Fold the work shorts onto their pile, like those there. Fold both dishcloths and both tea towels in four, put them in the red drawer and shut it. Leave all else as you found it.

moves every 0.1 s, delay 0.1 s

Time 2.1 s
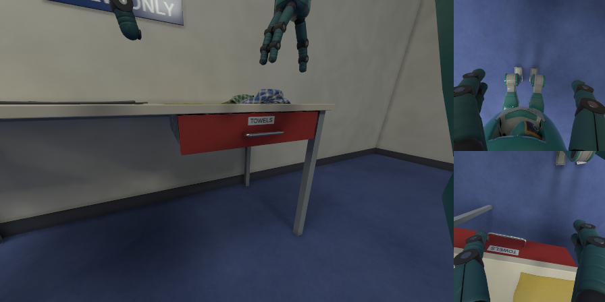C518 R534478352501600500422500437126t500425646i512574647m488574647e598443322 L459480287501600500578500563126t500575645i512426647m488426647e395434250 E461518

hold
R500498500 L500498500
R500495500e500499501 L500495500e500500501
R500490500e500496502 L500490500e501498502
R500486500e500490501 L501486500e501493501
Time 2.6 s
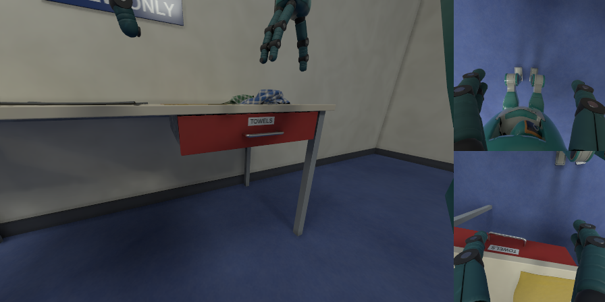C518 R534477352501600500422500438126t500425646i512574647m488574647e598444323 L459480287501600500578500563126t500575645i512426647m488426647e395435250 E461518

R500482499e500486501 L501482499e502488500
R501478499500500500500e499483501 L500478499e502485499
R500474500e498481501 L500474500e503483499
R500476500e498481500 L500475500e503483499
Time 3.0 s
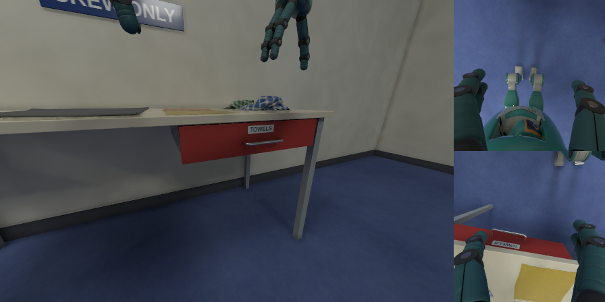C518 R534475351500600500422500438126t500425646i512574647m488574647e597445323 L459478287501600500578500563126t500575645i512426647m488426647e396437250 E461518

R500480500e499483500 L500481500501500501500e502484499
R500482500e500482499 L500483500e502484498
R499482500e500482499 L500482500500500500500e502484498
R500483500e500483499 L500482500e502484498
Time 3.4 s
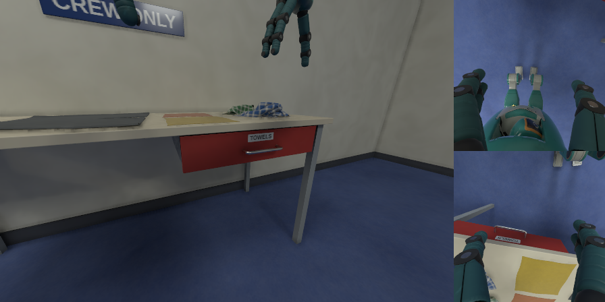C518 R535474351500600500422500438126t500425646i512574647m488574647e597445323 L459477287500600501578500563126t500575645i512426647m488426647e398437249 E461518

R500481500501500501500e501483499 L500482500e502484498
R500482500e501481498 L500482500e502483498
R500479500e500478498 L500479500e502481498
R500480500e500477498 L500479500e502481497
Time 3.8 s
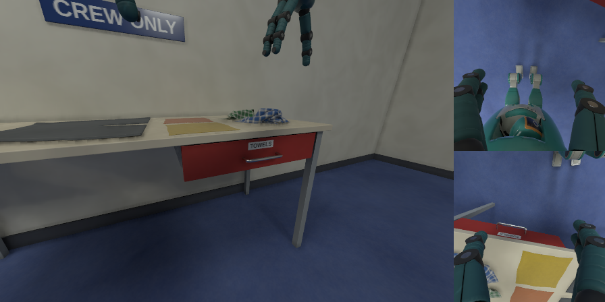C518 R535474350500600501422500438126t500425646i512574647m488574647e598445321 L460477286500600500578500563126t500575645i512426647m488426647e399438247 E461518

R500479500e500477498 L500479500e502480497
R500479500e500476497 L500480500e502479496
R500478499e501475496 L500479500e503479496
R500480499e501475496 L500479500501500501500e503479496
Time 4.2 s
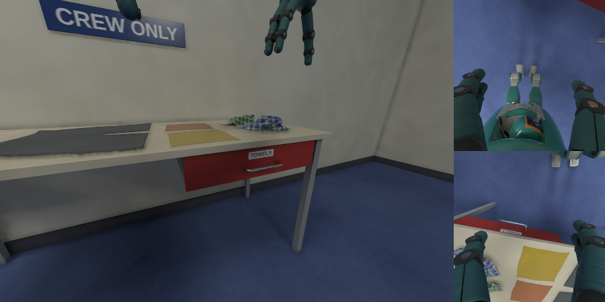C518 R536474350500600501422500438126t500425646i512574647m488574647e599445319 L461477285500600500578500563126t500575645i512426647m488426647e400439245 E461518

R500480500e501475496 L500479499e503479495
R500480500e502474495 L501481499e503479495
R500480499e502472494 L501481500e504478494
R500479499501500500500e502470493 L500479500e505477493
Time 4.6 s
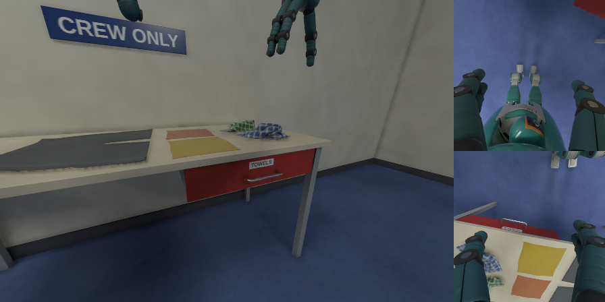C518 R537475348500600501422500438126t500425646i512574647m488574647e600442316 L462478284499600501578500563126t500575645i512426647m488426647e403439241 E461518

R500479500e502467491 L500478500e505476491
R500479500e501463489 L500479499e506476490
R500477500e500459487 L500479499e508475488
R500480500e498457485 L500481500e509476487
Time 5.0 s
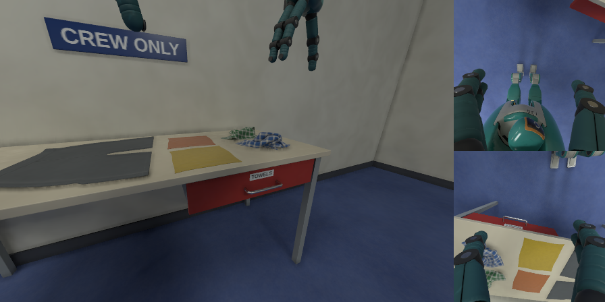C518 R538478347500600502422501438126t500425646i512574647m488574647e601442311 L463481283499600501578500563126t500575645i512426647m488426647e406442237 E461518

R499486500499500500500e496457484 L499485500e510479487
R499491501e493461484 L499490501499500499500e510485487
R499496501499500500500e493472489 L499496502e507493492
R499501502499500499500e494487495 L499502502499500499500
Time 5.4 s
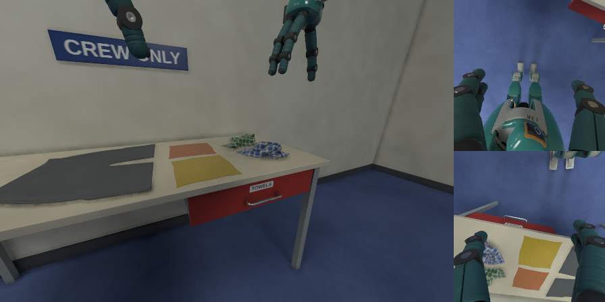C518 R538485347500600500422500438126t500425646i512574647m488574647e599433303 L463488282500600501578500563126t500575645i512426647m488426647e412445230 E462518

R499503502e497499501
Re501501500
hold
hold
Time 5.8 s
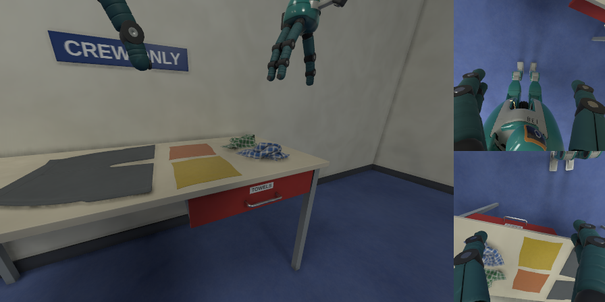C518 R538486347501600499422500438126t500425646i512574647m488574647e597432303 L463489283501600499578500563126t500575645i512426647m488426647e412446230 E462518

E501500
L499499500 E514503
E541509
E574516
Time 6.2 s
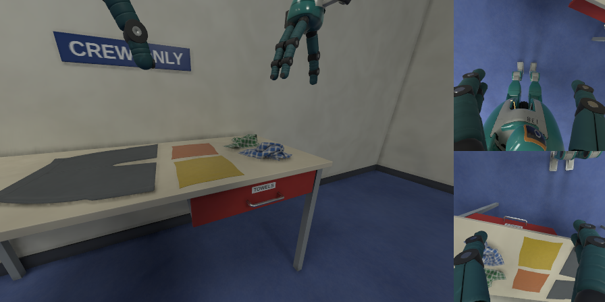C518 R542486346501600500420500440126t500425646i512574647m488574647e600432300 L464488284501600500580500560126t500575645i512426647m488426647e412446233 E463518

E601522
E613524
E605522
E580517
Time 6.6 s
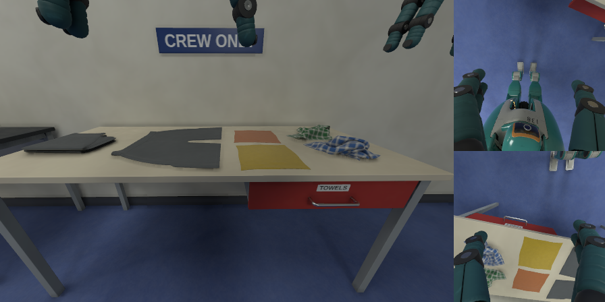C524 R591483313501600499401500484126t500425646i512574647m488574647e622430245 L494486294500600499599500516126t500575645i512426647m488426647e424444273 E491524

hold
hold
hold
hold
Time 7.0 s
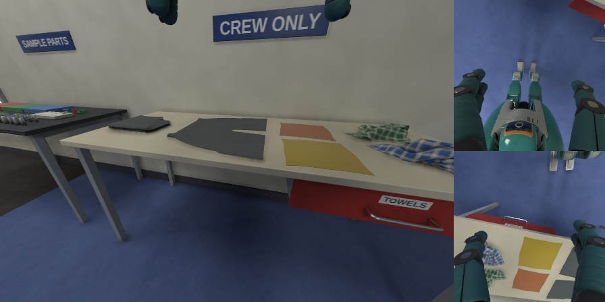C526 R603483297500600499400500500126t500425646i512574647m488574647e623429226 L504485294500600499600500501126t500575645i512426647m488426647e432443284 E500526

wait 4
R500500501
R501501502502501500500
R502502504503502500500
R504503506504503500500
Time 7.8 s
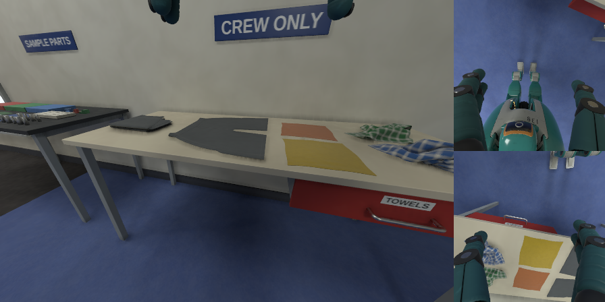C526 R604483298500600502400500501126t500425646i512574647m488574647e623430225 L504485294500600499600500500126t500575645i512426647m488426647e432443284 E500526

R505505508505504501500
R505506510507505501500
R506507512508506501500
R506507513509507501500
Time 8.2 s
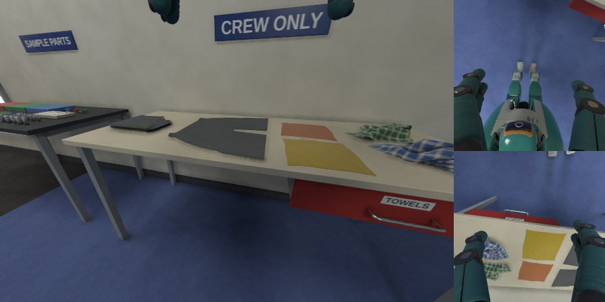C526 R606486303500599511400499509126t500425646i512574647m488574647e625432224 L504485294500600499600500500126t500575645i512426647m488426647e432443284 E500526

R507507515511507501500e505505493
R508507517512507502500e505504492
R507508518513508503500e506507493
R507508519514508504500e506508492
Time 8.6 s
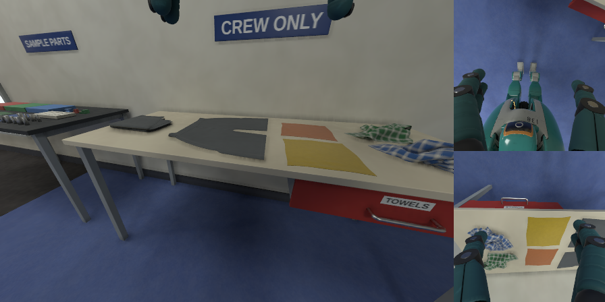C526 R609489311499596529402493520126t500425646i512574647m488574647e627434221 L504485294500600499600500500126t500575645i512426647m488426647e432443284 E500526

R507507519514508504500
R506505520516508505500
R504505520517507507500
R502505520517507508500
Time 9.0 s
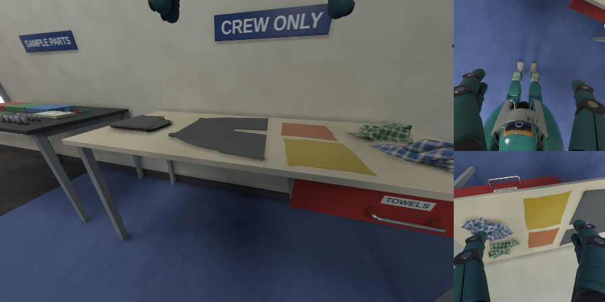C526 R612492320496586550406479528126t500425646i512574647m488574647e631439218 L504485294500600499600500500126t500575645i512426647m488426647e432443284 E500526

R499504520517506509500
R496501519518505511500
R493499517519504513500
R490497515519502514500
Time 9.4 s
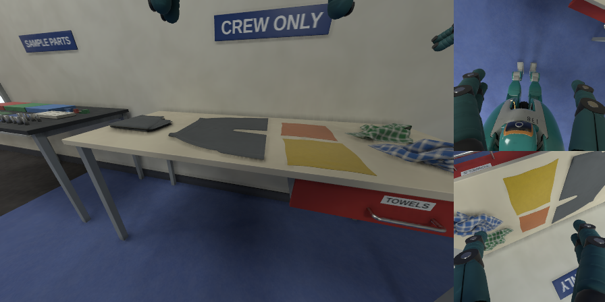C526 R610492329488568572414457527126t500425646i512574647m488574647e634445214 L504485294500600499600500500126t500575645i512426647m488426647e432443284 E500526

R487493514520500513500e508515493
R485486514523497511500e509519494
R485477513525492505500e508522496
R487471512526489497500
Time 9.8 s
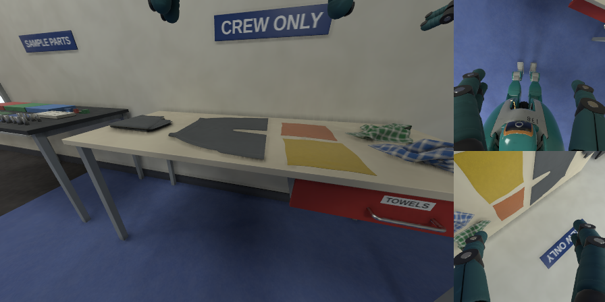C526 R603485336475538589421439504126t500425646i512574647m488574647e637452212 L504485294500600499600500500126t500575645i512426647m488426647e432443284 E500526

R488470510525489489500
R485469508525488485500
R482471505524487483500
R478474501523487482500e502512507
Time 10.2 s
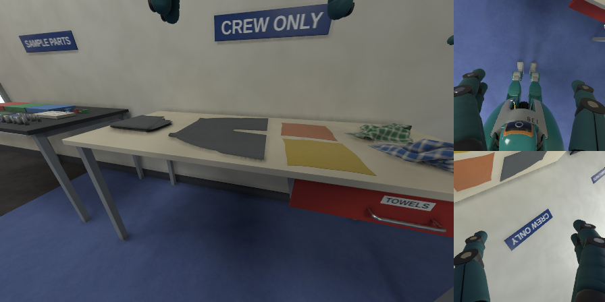C526 R596472339462510592413461468126t500425646i512574647m488574647e638457214 L504485294500600499600500500126t500575645i512426647m488426647e432443284 E500526

R473478498523486481500e503518510
R469484495522485481500e501514511
R465488493521484480500e500510513 Le500502502
R462494490520483479500e498510514
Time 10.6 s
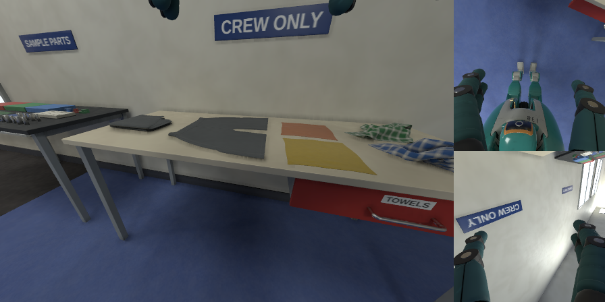C526 R584463338445496583417497444126t500425646i512574647m488574647e638461217 L504484294500600499600500501126t500575645i512426647m488426647e432442285 E500526

R461497487519482478500e498508514
R461508486517481477500e497508518
R462512485516481476500e496505519
R464518485515482476500
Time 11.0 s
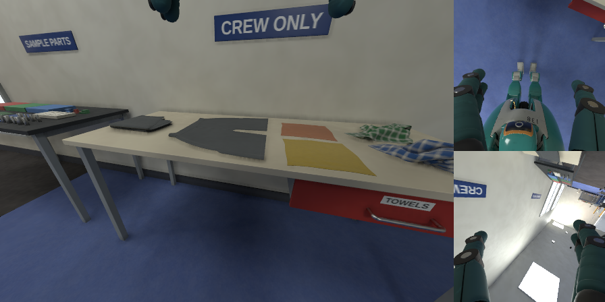C526 R564466330420500560446544428126t500425646i512574647m488574647e637467226 L504485294500600499600500500126t500575645i512426647m488426647e432443284 E500526

R467521485515482475500
R471525486513482474500
R476528488512483473500
R482530490512484473500
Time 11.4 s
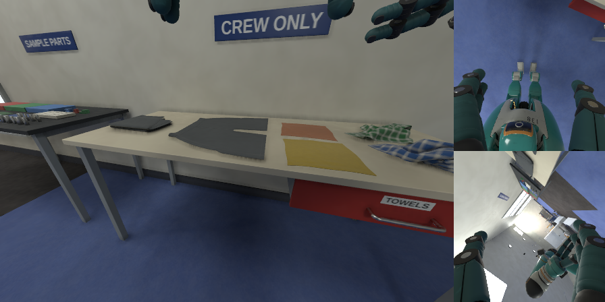C526 R552476324411519541483570430126t500425646i512574647m488574647e636467232 L504485294500600499600500500126t500575645i512426647m488426647e432443284 E500526

R487531492511484473500
R492530496510486473500
R497529499510488473500
R503527502510489473500
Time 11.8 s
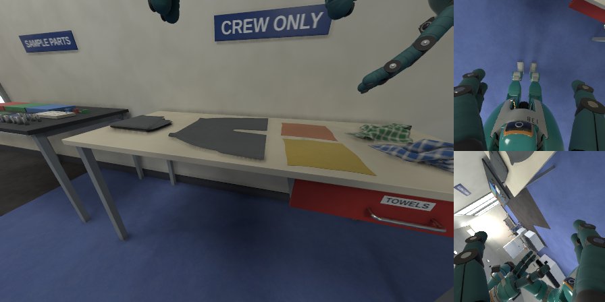C526 R547492321419553525535577447126t500425646i512574647m488574647e631465242 L504485294500600499600500500126t500575645i512426647m488426647e432443284 E500526

R507524505509490473500
R511520507508491473500
R513516509508493474500e491488514
R516512512508494475500e491486512
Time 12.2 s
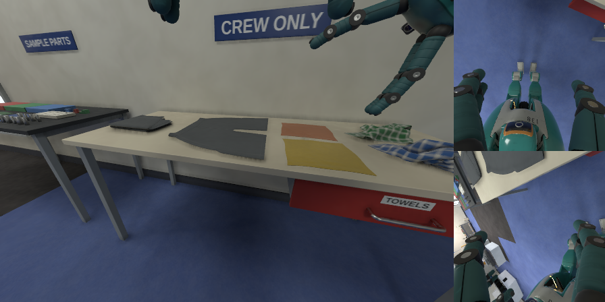C526 R551500323439576523566565462126t500425646i512574647m488574647e629463247 L504485294500600499600500500126t500575645i512426647m488426647e432443284 E500526

R517508513508495477500e491488511
R518503514508496478500e492489510
R518501514508497479500e492490510
R518498514507498480500e493490508
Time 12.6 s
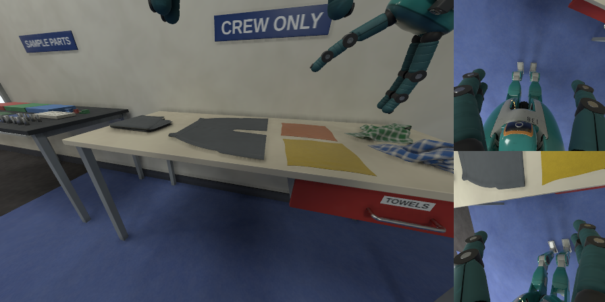C526 R560504330467589530588541475126t500425646i512574647m488574647e625457252 L504485294500600499600500500126t500575645i512426647m488426647e432443284 E500526

R517493513507499482500e493489506
R516493512506499484500e493491506
R514491512506500485500e494492505
R513491511506500487500e494493505
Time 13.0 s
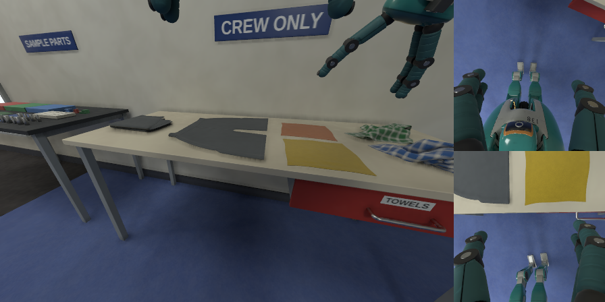C526 R569501336493592540597516480126t500425646i512574647m488574647e621452256 L504485294500600499600500500126t500575645i512426647m488426647e432443284 E500526

R511492509505500489500e496493503
R509492507504500491500
R507493506503500493500
R506493505503501494500
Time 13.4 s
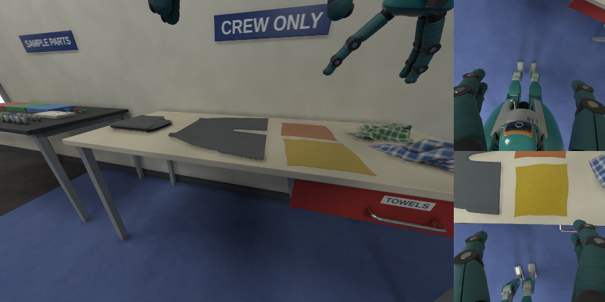C526 R573497340506589545598504481126t500425646i512574647m488574647e619450257 L504485294500600499600500500126t500575645i512426647m488426647e432443284 E500526

R504496503502501496500
R502498501501500498500
hold
hold
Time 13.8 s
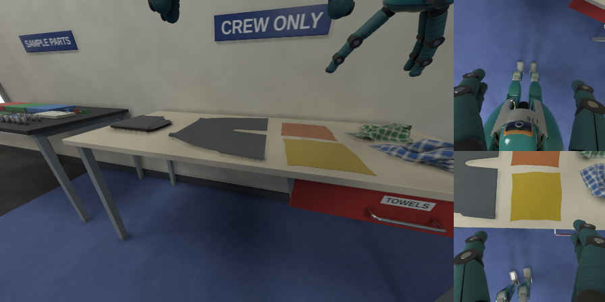C526 R575496341509588547598500480126t500425646i512574647m488574647e619449258 L504485294500600499600500500126t500575645i512426647m488426647e432443284 E500526

L499500501
L495501507502501500500
L490503514504501500500
L484504522506502500500
L479505529507503499500
